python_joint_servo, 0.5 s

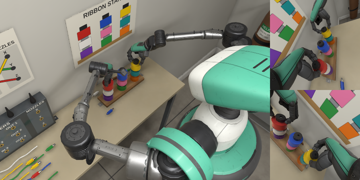R joints 84 57 -93 103 60 -52 42, 539 -193 163, -1 -1 -100, 97 26 -1, 38, tips 15 20 124, 24 73 125, 6 74 125, -10 42 58, -22 40 52. L joints 81 31 -88 86 78 -50 4, 540 6 164, -1 1 -100, -62 79 1, 38, tips 14 -21 124, 24 -73 125, 6 -73 125, -10 -41 58, -22 -41 52. Torso joints 363. Base. Camera -37 484 1081, 39 -46 -80, -71 -70 7
right.servo_j([1.467, 0.990, -1.632, 1.798, 1.049, -0.907, 0.728])
right.gripper.move(0.038)
right.move_thumb(0.015, 0.020, 0.124)
right.move_index(0.024, 0.073, 0.125)
right.move_middle(0.006, 0.074, 0.125)
right.move_ring(-0.010, 0.042, 0.058)
right.move_little(-0.022, 0.040, 0.052)
left.servo_j([1.405, 0.544, -1.528, 1.505, 1.362, -0.872, 0.078])
left.gripper.move(0.038)
left.move_thumb(0.014, -0.021, 0.124)
left.move_index(0.024, -0.073, 0.125)
left.move_middle(0.006, -0.073, 0.125)
left.move_ring(-0.010, -0.041, 0.058)
left.move_little(-0.022, -0.041, 0.052)
torso.move(0.363)
base.move(0.000, 0.000, 0.000)

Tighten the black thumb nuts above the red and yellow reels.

right.servo_j([1.404, 0.924, -1.518, 1.461, 1.879, -0.935, -0.723])
right.gripper.move(0.041)
right.move_thumb(0.015, 0.019, 0.124)
right.move_index(0.024, 0.074, 0.125)
right.move_ring(-0.010, 0.040, 0.065)
right.move_little(-0.021, 0.039, 0.058)
left.servo_j([1.337, 0.434, -1.476, 1.622, 0.745, -1.307, 1.201])
left.gripper.move(0.040)
left.move_thumb(0.015, -0.019, 0.124)
left.move_index(0.024, -0.074, 0.125)
left.move_middle(0.006, -0.074, 0.125)
left.move_ring(-0.010, -0.041, 0.063)
left.move_little(-0.021, -0.039, 0.059)
